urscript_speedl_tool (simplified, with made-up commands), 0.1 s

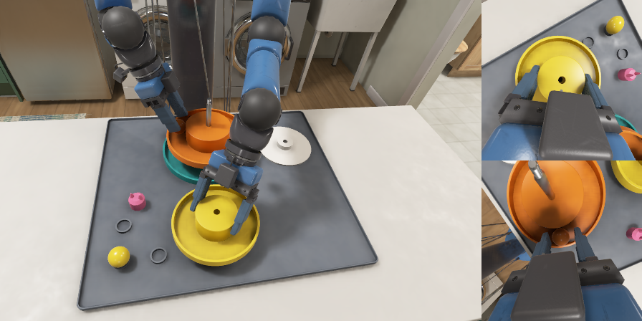R -108 465 549, 41 91 -7, -17 0 -99, 48. L 1 501 309, -29 82 -49, -87 0 50, 84. Base. Camera 567, 7 73 67, 100 -10 0

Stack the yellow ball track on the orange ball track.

right: speedl(in_tool([0.023, 0.186, -0.055, -0.13, -0.12, 0.30]), a=5)
right: rq_move(92)
left: speedl(in_tool([-0.019, 0.015, -0.238, -0.07, -0.01, 0.11]), a=5)
left: rq_move(54)
set_base([0.000, 0.000, 0.00])
